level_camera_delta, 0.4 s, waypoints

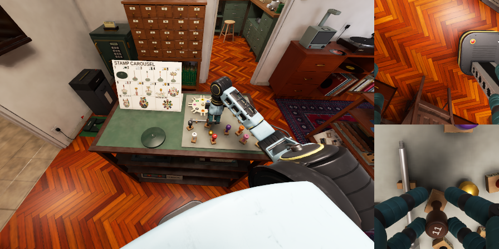R 142 537 442, 0 100 0, -6 0 -100, 15, tips 19 -16 131, 19 16 131, -19 18 131, -19 -18 131. L -509 224 -55, 0 100 -1, 90 0 43, 112, tips 19 66 131, 19 -66 131, -19 -66 131, -19 66 131. Base. Head -26 52. Camera 623, 0 79 61, 100 0 0

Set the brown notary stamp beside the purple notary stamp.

R541441453500500500501t500500500i500500500m500482493r500518493 L500500500 B500500500
